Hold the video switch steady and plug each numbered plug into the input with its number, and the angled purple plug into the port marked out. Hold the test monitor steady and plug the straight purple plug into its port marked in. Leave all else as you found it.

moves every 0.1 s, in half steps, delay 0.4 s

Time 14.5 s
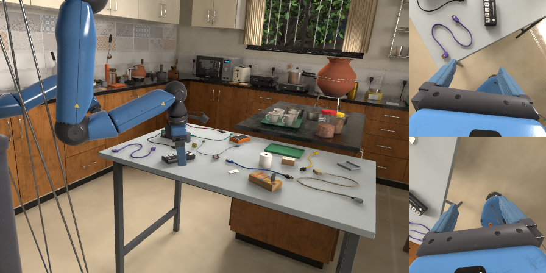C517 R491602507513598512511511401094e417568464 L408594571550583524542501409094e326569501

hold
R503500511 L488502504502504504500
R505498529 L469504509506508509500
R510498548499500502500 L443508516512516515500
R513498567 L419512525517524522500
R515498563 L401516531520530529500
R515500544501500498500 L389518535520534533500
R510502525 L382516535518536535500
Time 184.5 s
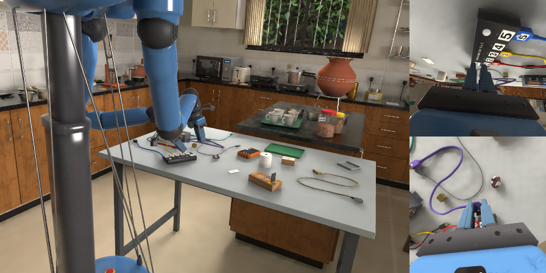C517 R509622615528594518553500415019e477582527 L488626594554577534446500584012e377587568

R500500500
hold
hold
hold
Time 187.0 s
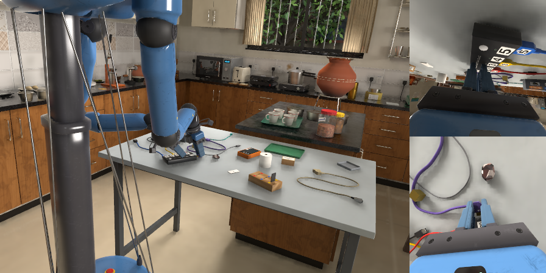C517 R508636608529594518553500415019e476585519 L487633594557574535448500585012e374587568

hold
hold
hold
hold
R499502497496502502500
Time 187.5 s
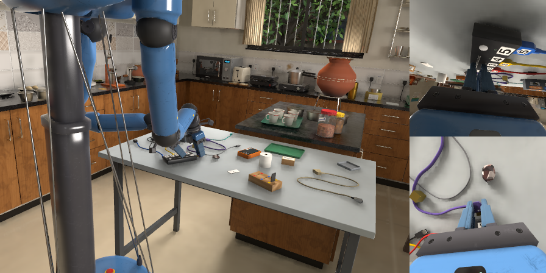C517 R508636608529594518553500415019e476585519 L487633594557574535448500585012e374587568

R494502494495502504500
R493502496
R495502497
R495502497
R495502497
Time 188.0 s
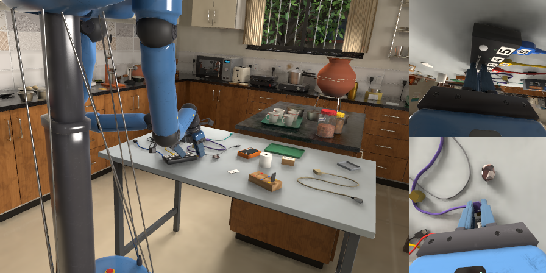C517 R508636608529594517552500415019e476585519 L487633594557574535448500585012e374587568

R497502498
R497502498
R495502497498500503500
R493502496
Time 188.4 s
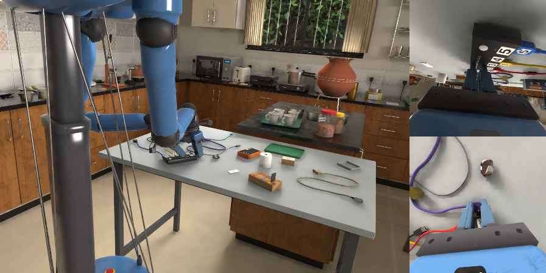C517 R506637606528595516552499415019e476585519 L487633594557574535448500585012e374587568

hold
hold
hold
R491502495497500505500
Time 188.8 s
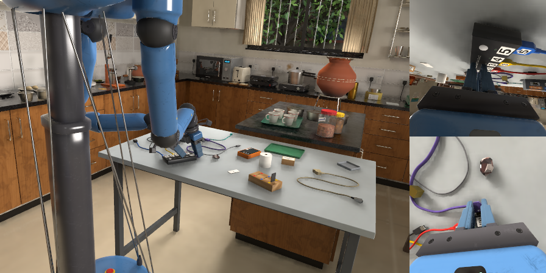C517 R506636606528594517552500415019e475585518 L487633594557574535448500585012e374587568

R488502493
R486502492497500505500
R485502491
R485502491
R485502491
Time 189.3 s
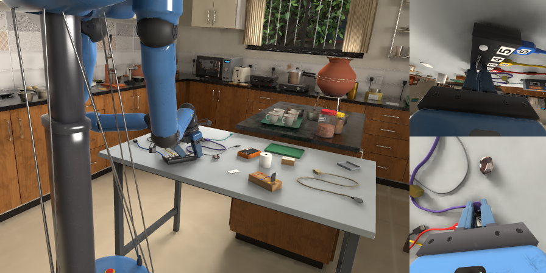C517 R505636606528595517552500414019e475585518 L487633594557574535448500585012e374587568

hold
hold
hold
R493502496
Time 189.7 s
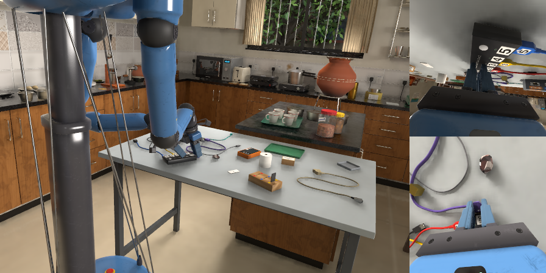C517 R505636605529594517552500414019e475586517 L487633594557574535448500585012e374587568

R500502500497500505500
R503502502
R507502504
hold
hold
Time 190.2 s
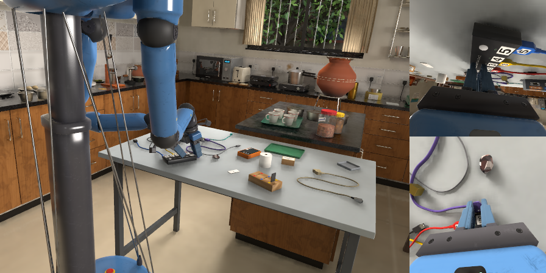C517 R505636605528595517552500415019e475586517 L487633594557574535448500585012e374587568

hold
hold
hold
hold
hold
